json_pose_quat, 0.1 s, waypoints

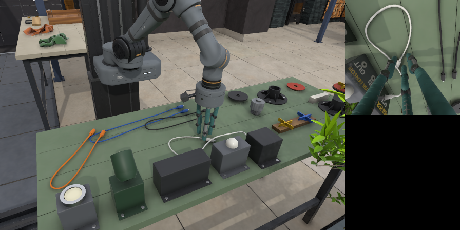R 555 184 853, 1 0 -100, -89 -45 -1, 34. Base. Camera 1127 -250 1391, -74 38 -55, 44 90 4
{"arm": {"position": [0.555, 0.184, 0.853], "rotation": [0.002, -0.851, 0.526, -0.003], "gripper": 0.034}, "base": [0.000, 0.000, 0.000]}

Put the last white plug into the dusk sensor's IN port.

{"arm": {"position": [0.555, 0.184, 0.852], "rotation": [0.001, -0.849, 0.528, -0.001]}}
